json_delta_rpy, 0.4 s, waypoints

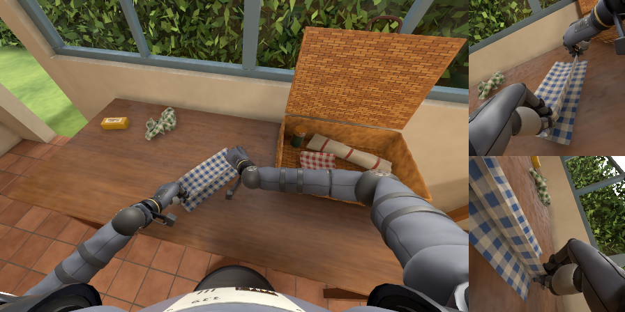R 581 -12 50, 55 -20 -81, 65 72 26, 0, tips 15 41 124, 21 51 126, 4 48 126, -12 47 122, -28 49 109. L 406 181 50, 19 -30 -94, -96 14 -24, 0, tips 15 -42 125, 21 -52 126, 3 -48 126, -13 -47 122, -28 -49 109. Base. Head 0 52. Camera 125 0 665, 62 0 -79, 0 -100 0

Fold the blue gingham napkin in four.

{"right": {"position": {"x": -10.5, "y": -9.5, "z": -21.1}, "rotation": {"roll": 1.3, "pitch": 0.0, "yaw": 0.0}, "thumb": {"thumb_x": 1.9, "thumb_y": 18.8, "thumb_z": -6.9}, "index": {"index_x": -0.9, "index_y": -11.5, "index_z": -4.1}, "middle": {"middle_x": 0.1, "middle_y": -6.2, "middle_z": -3.6}, "ring": {"ring_x": 0.0, "ring_y": -0.1, "ring_z": 0.0}, "little": {"little_x": 0.1, "little_y": 0.0, "little_z": 0.0}}, "left": {"position": {"x": -9.8, "y": -8.9, "z": -21.3}, "rotation": {"roll": 0.1, "pitch": -0.2, "yaw": 0.2}, "thumb": {"thumb_x": 2.2, "thumb_y": -21.7, "thumb_z": -8.4}, "index": {"index_x": -1.8, "index_y": 14.1, "index_z": -5.3}, "middle": {"middle_x": 1.1, "middle_y": 5.1, "middle_z": -2.5}, "ring": {"ring_x": 0.0, "ring_y": 0.1, "ring_z": 0.0}, "little": {"little_x": 0.1, "little_y": -0.8, "little_z": 0.0}}, "head": {"pan": -0.2, "tilt": 0.0}}
